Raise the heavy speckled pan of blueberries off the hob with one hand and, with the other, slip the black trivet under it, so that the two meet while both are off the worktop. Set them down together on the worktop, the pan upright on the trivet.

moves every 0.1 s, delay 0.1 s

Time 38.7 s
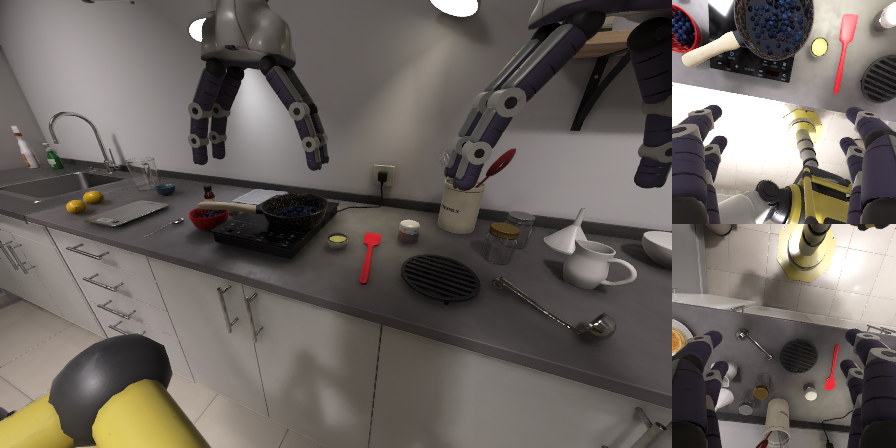C526 R569518329500600500402500521202t529383735i529616735m471616735r471384735e613466224 L462521379500600500598500479201t529617735i529383735m471383735r471617735e361472331

hold
R500499500e506504504 L500498500
R500494500e517512514 L500494499e500492497
R500489500e523515521 L500489499e500485494
R500483499e523513523 L500483499e501479494
R500479499e518508523 L500478500e501476495
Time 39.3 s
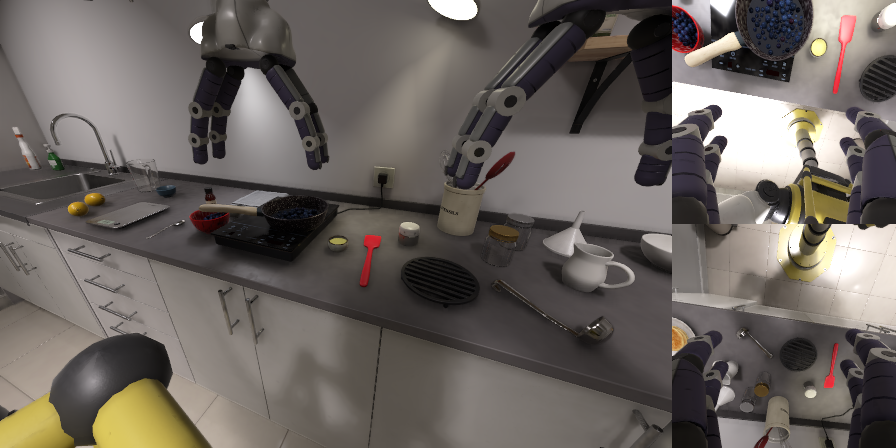C526 R569517329500600501402500521202t529383735i529616735m471616735r471384735e618473229 L462520379500600500598500479201t529617735i529383735m471383735r471617735e361472330

R500475500e513505523 L500474501e502474495
R500473501e508502523 L500472501e502473495
R500475501e505497518 L500475500e501474496
R499478500e503493514 L500477500e501475496
R500481500e502490510 L500480500e500477497
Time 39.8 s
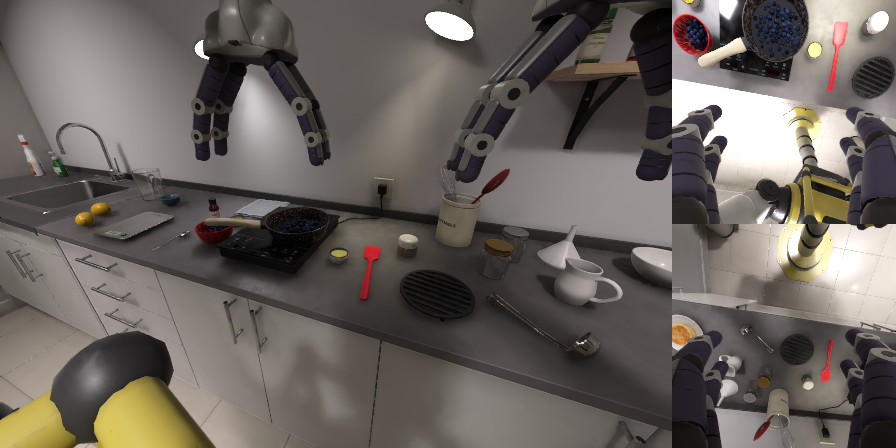C525 R570516330500600501402500521202t529383735i529616735m471616735r471384735e626486240 L463519381500600500598500479201t529617735i529383735m471383735r471617735e363471329

R500480501e500485506 L500478500e500477498
R500478500e499481503 L500478500e500477498
R500479500e499479501 L500479500e500477498
R500479500e499479500 L500479500e500478498
R500480501e500479500 L500480500e500478499
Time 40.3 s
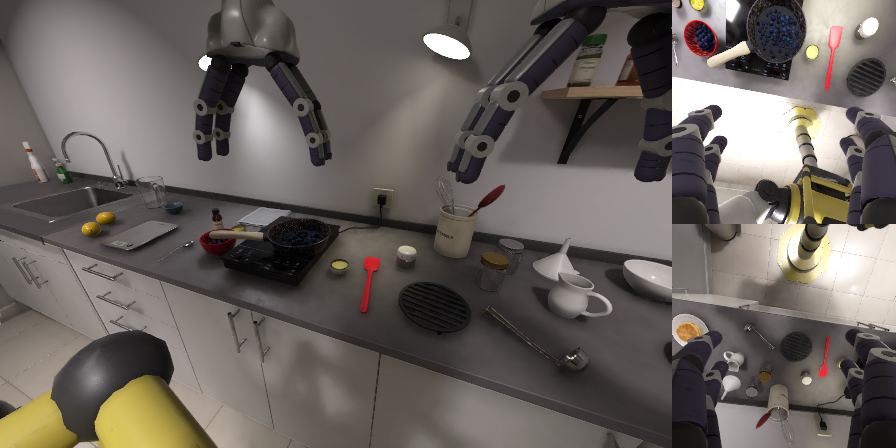C525 R570516331500600500402500521202t529383735i529616735m471616735r471384735e627489243 L463519381500600500598500479201t529617735i529383735m471383735r471617735e364470328

R500479500e500478500 L500479500e500477499
R500477500e500477500 L500477500e500476499
R500477500e500477499 L500477500e500476499
R500477500e500477499 L500477500e500476498
R500479500e500478499 L500479500e500477499
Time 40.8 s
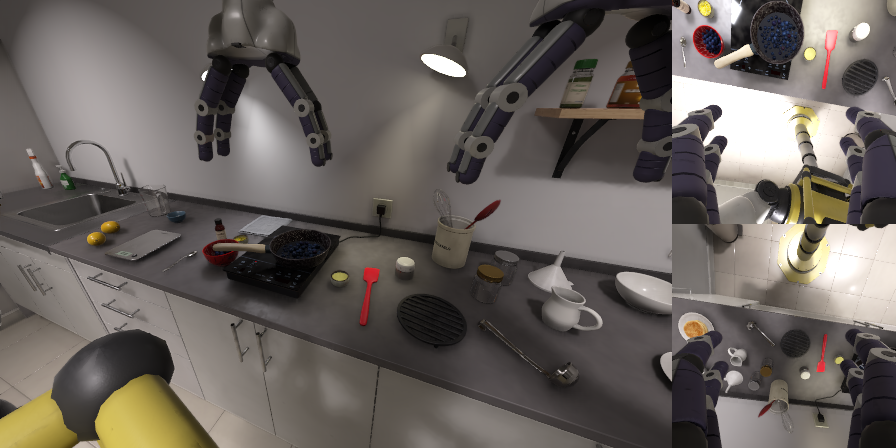C526 R571517331500600500402500521202t529383735i529616735m471616735r471384735e627490244 L464520382500600500598500479201t529617735i529383735m471383735r471617735e364470328

R500479500e500479500 L500478500e500478499
R500479500e500479500 L500479500e500478499
R500479500e500479500 L500479500e500477498
R500482500e502479499 L500483500e499478499
R500488500e503484499 L500488500e498482500
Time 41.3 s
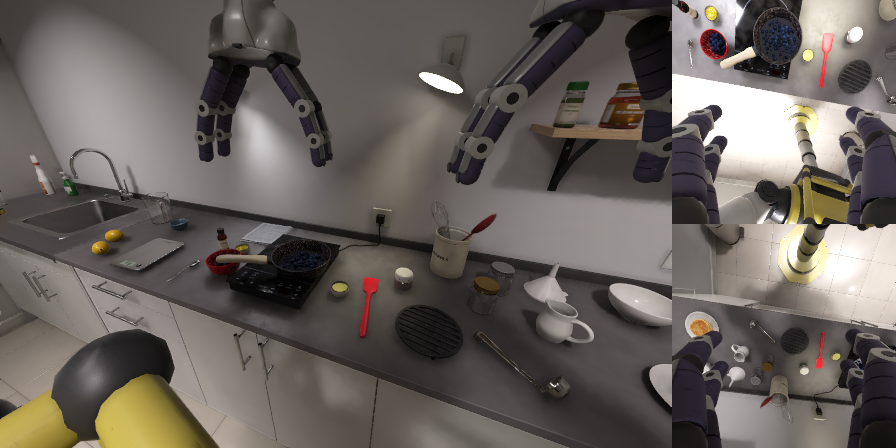C526 R571517331500600500402500521202t529383735i529616735m471616735r471384735e627489244 L464520382500600500598500479201t529617735i529383735m471383735r471617735e365469327

R500494500e503491500 L500494501e499490500
hold
hold
hold
hold
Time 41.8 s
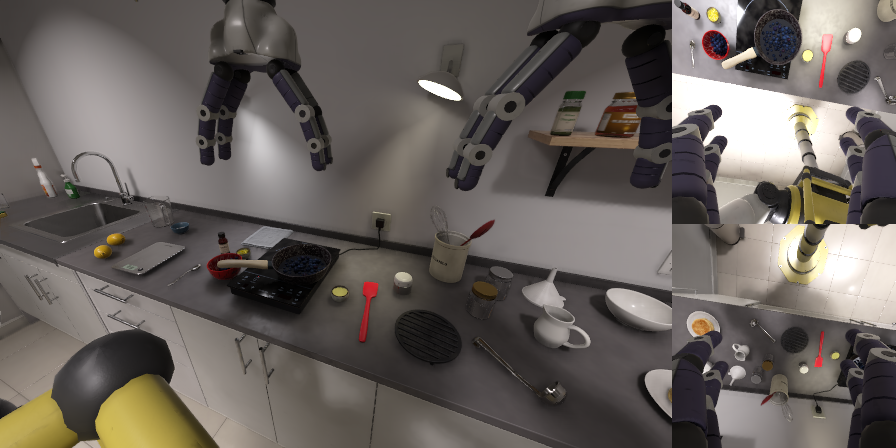C526 R571519331500600500402500521202t529383735i529616735m471616735r471384735e628489244 L464521382500600500598500479201t529617735i529383735m471383735r471617735e364468327

L500500500t500499500i500501500m500501500r500499500
R499502501501497499500e500497497 L497506501501501498500t500488500i500512500m500512500r500488500
R497504503502493499500e500495494 L494513502503502495500
R494507503504488498500e501492490 L488521504505503491500t500490500i500511500m500511500r500489500
R493509504505484496500e500489487 L485527506507504489500t500494500i500511500m500511500r500489500
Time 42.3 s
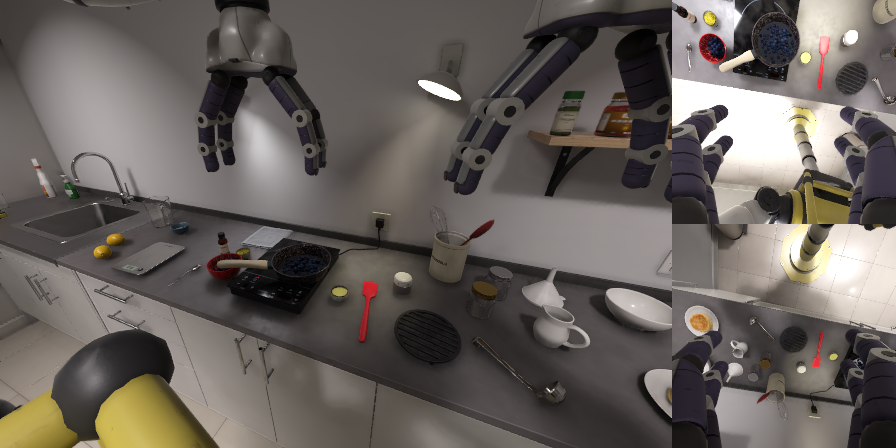C526 R570520332501600502401500514202t529383735i529616735m471616735r471384735e627488243 L463525383504600503597497477185t529606735i529395735m471395735r471605735e360471328

R493511504506483495500e500487484 L484532506508505487500t500495500i500511500m500511500r500489500
R494513505506482495500e500485483 L484535507508505486500t500494500i500511500m500511500r500489500
R494513505506482495500e501489485 L483535508508505486500t500493500i500511500m500511500r500489500
R495512506505484495500e503495492 L485531507507505488500t500492500i500511500m500511500r500489500
R497512505504485495500e505501497 L487530506506505490500t500492500i500511500m500511500r500489500
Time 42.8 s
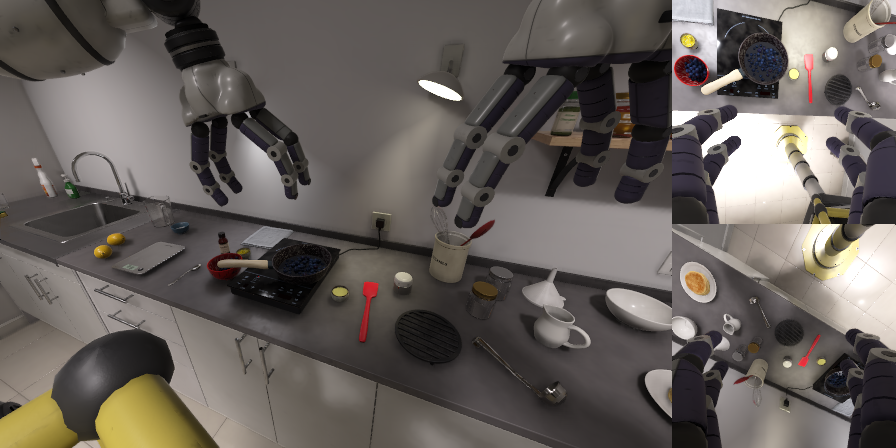C525 R567526335508599513402510482202t529383735i529616735m471616735r471384735e628482236 L456541387527595515592479467159t529595735i529411735m471411735r471589735e333496331

R497512505504486496500e507504499 L489527507506504492500t500492500i500511500m500511500r500489500
R497510504503489496500 L491523506505504494500t500492500i500511500m500511500r500489500
R497508503502492497500 L492517505504503495500t500491500i500511500m500511500r500489500
R498506502502493497500 L493515504503503496500t500491500i500512500m500512500r500488500
R499507502502493497500 L493515504503502497500t500490500i500512500m500512500r500488500
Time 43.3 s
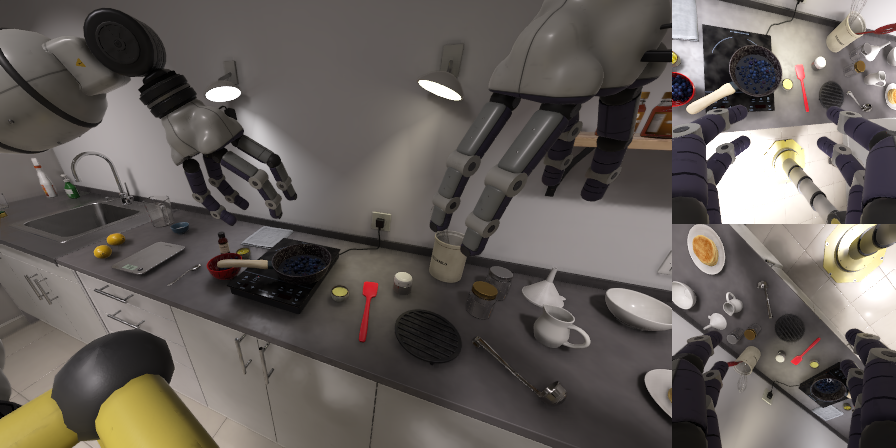C526 R566531338512597520409519463202t529383735i529616735m471616735r471384735e630483236 L451553391542588522585469458129t529582735i529428735m471428735r471572735e317530338

R499507502502493497500 L493515504503502498500t500490500i500512500m500512500r500488500
R498508503501493498500 L493515504503502498500t500490500i500505500m500505500r500495500
R498507503501493497500 L494515505502503497500t500491500i500504500m500505500r500496500
R499507503501493497500 L495515505502503498500t500489500i500502500m500502500r500498500
R499507503501494497500e501500499 L495515505502503499500t500498499i500506499m500506499r500494499
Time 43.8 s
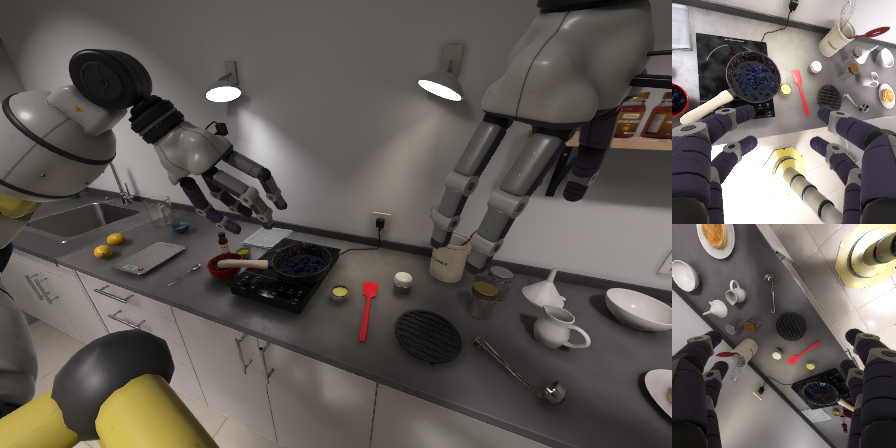C525 R565535339515596525416525452202t529383735i529616735m471616735r471384735e631485236 L449560393551583524580465452102t529567735i529439735m471440735r471561735e319565351

R500506502501494497500 L494513504502502500500t500489498i500520497m500520497r500480497
R499506501502494497500 L494514504502502499500t500496500i500504500m500504500r500496500e514536508
R498507503502494497500 L493514505502503499500t500485499i500513498m500513498r500487498e509532502
R499507503501494497500 L493514505503503499500t500501501i500489502m500489502r500511502e506529498
R499509503501492496500 L492516506503503499500m500490501e503531494
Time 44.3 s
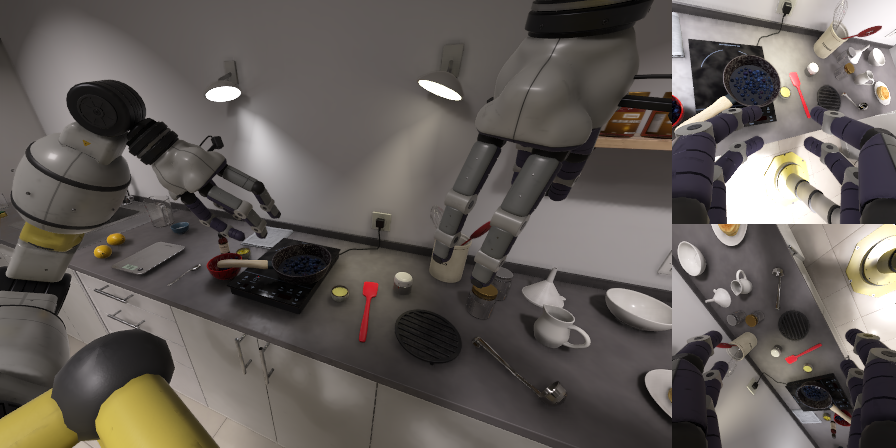C526 R565539341517594529424531443202t529383735i529616735m471616735r471384735e632486236 L446567395557579525576463446074t529553734i529453733m471453733r471547733e329594359

R498513504502489494500 L490524510504505499500e508542492
R498517506503486491500 L488530515505508498500i500495500r500505500e515554491
R497520507503483489500 L487533519505511500500e511546488
R497525509503481487500 L488533524504513505500e491514484
R498526509503480486500 L490527525503515509500e473476484
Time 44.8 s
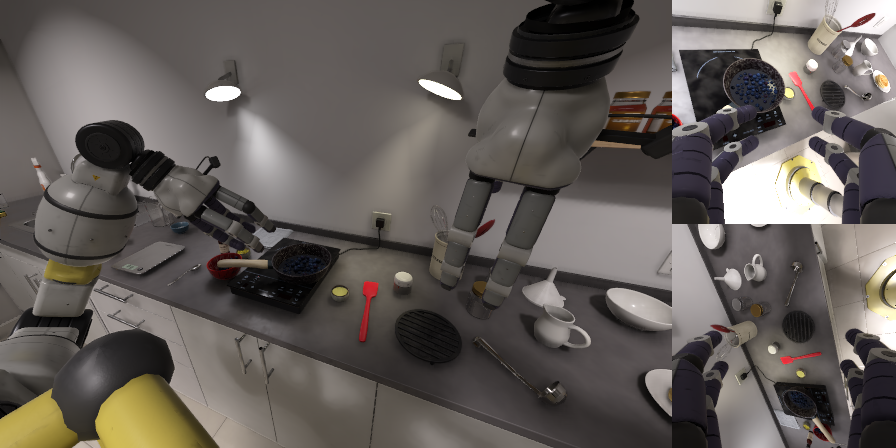C526 R564547344523590537446544428202t529383735i529616735m471616735r471384735e634488237 L441580402563574523565465432091t529558735i529441735m471441735r471559735e336618355

R498527508502481486500 L494519523501513513500e468448493
R498525507502483487500e505513509 L497511519500511514500e475437502
R498523507502485488500e505514510 L499506515499508514500e482436505
R499521506502487490500 L499504512499506512500
R498518506501488490500 L499502511499506511500
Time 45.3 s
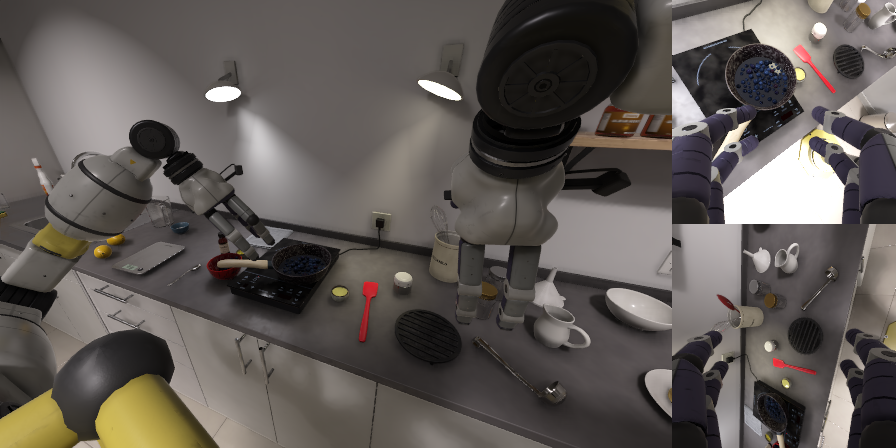C526 R563560349531581550483556419202t529383735i529617735m471616735r471384735e635493241 L439589412550586509554477419092t529558735i529441735m471441735r471559735e324596352

R498518505501490490500 L499501509499505510500
R499517505501491491500 L499501509499504509500
R499517505501491492500 L499501508499504509500e499426493
R498516505501491491500 L500501508499504509500
R499517505501491490500 L502501508499504509500
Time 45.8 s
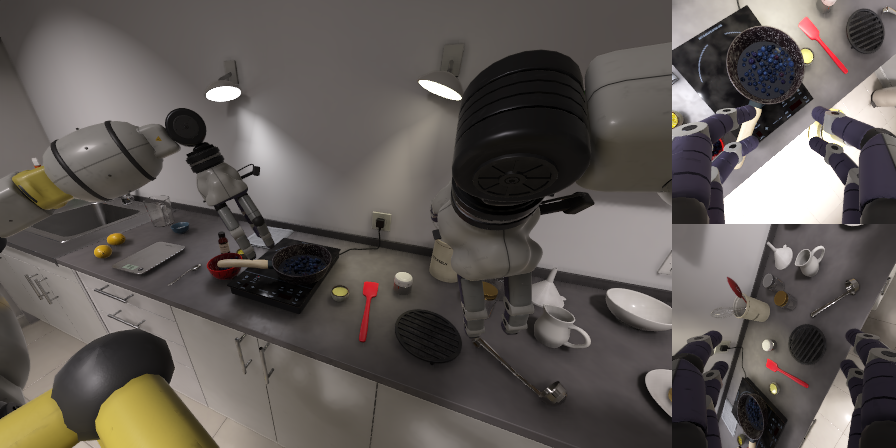C525 R563568352535575557509558419202t529383735i529617735m471616735r471384735e634495244 L438591416534594501548483414092t529558735i529441735m471441735r471559735e320555350

R498520506501490489500 L501502509499505510500
R498523506501489487500e493500507 L501502510498505511500
R498527507501488485500e490499509 L502502511498506513500
R497530508501486483500e487500512 L502504511498507516500
R496536509501485480500e483502515 L502506512497508519500
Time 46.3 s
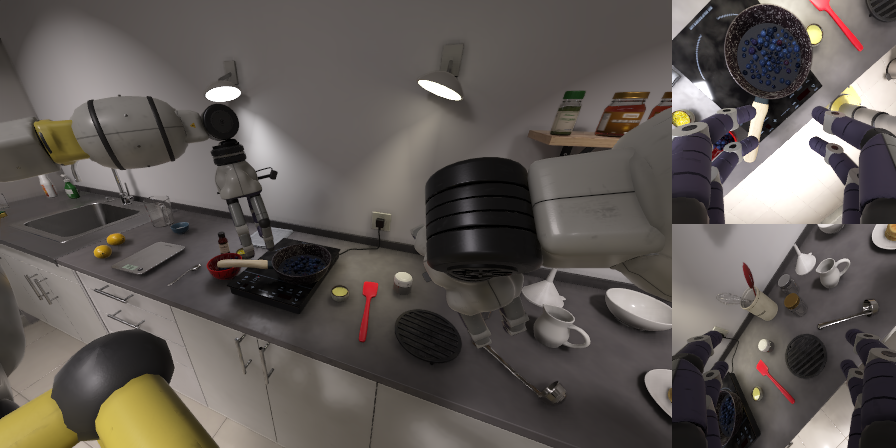C525 R562579356540565565538553424202t529383735i529617735m471617735r471383735e631495248 L438593420513599493542488410092t529558735i529441735m471441735r471559735e332523352

R497538510501485479500 L503508512497508519500
R496540510501486478500 L502509512497508520500
R495540509502487477500 L501511512498507520500
R494543508502487476500 L501512512498507521500
R495545509502488476500 L500514511498507520500
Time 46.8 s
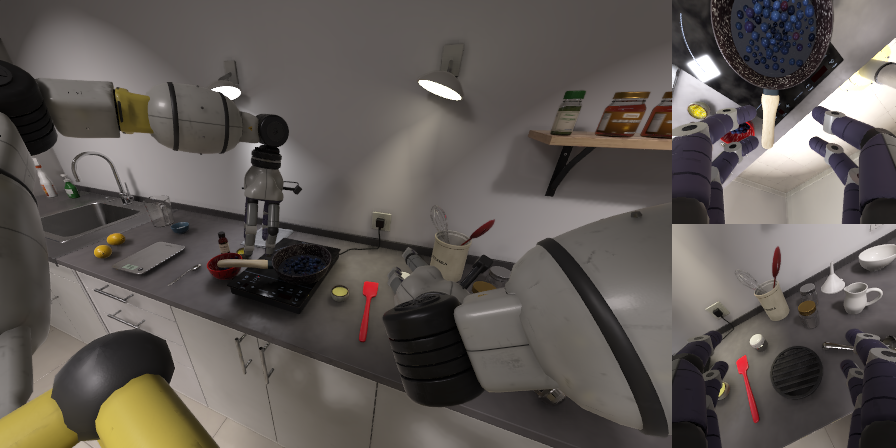C525 R560599362544546577573531440202t529383735i529617735m471617735r471383735e618497258 L437597426477597487532495405092t529558735i529441735m471441735r471559735e362500362

R495543509502490478500 L499514511498507519500
R495539507502492480500e460520530 L498513509499506517500
R496532506502494484500e477529527 L498511507500505514500
R497526504502496488500e495536523 L499508505500504510500
R499517503501498493500e504530515 L500506503500503506500
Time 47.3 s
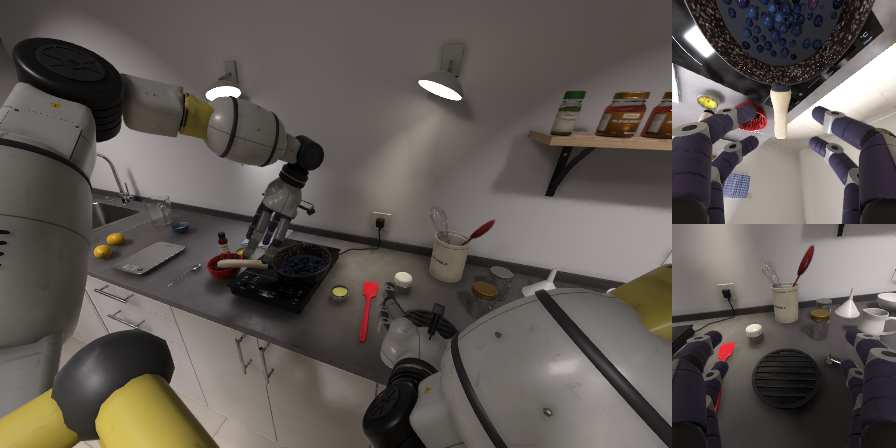C526 R558617367544527586588504453202t529383735i529617735m471617735r471383735e599507273 L435603431449585487522499402092t529558735i529441735m471441735r471559735e390495370

R499508501e504517507
R500501500500500499500
hold
hold
hold
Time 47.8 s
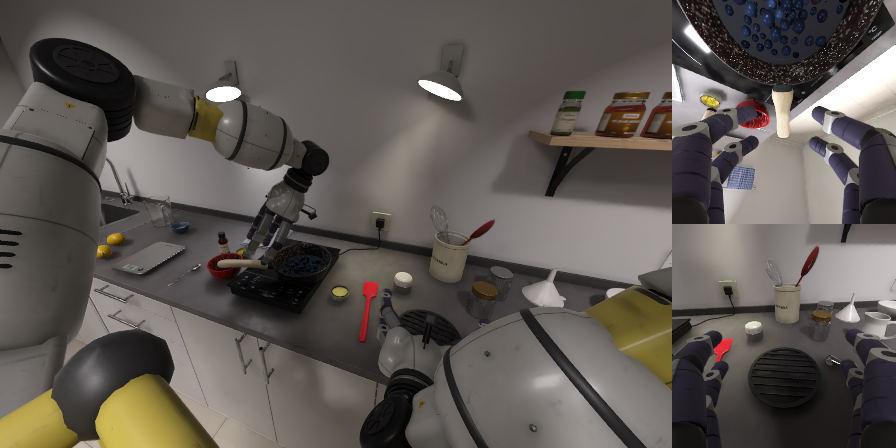C525 R558620367545524586589500454202t529383735i529617735m471617735r471383735e599515278 L435604432445583489520500402092t529558735i529441735m471441735r471559735e394495372

L498488500501500496500
L496475499502500491500
L492459498504499484500
L487452497505499479500
L482451497505500477500
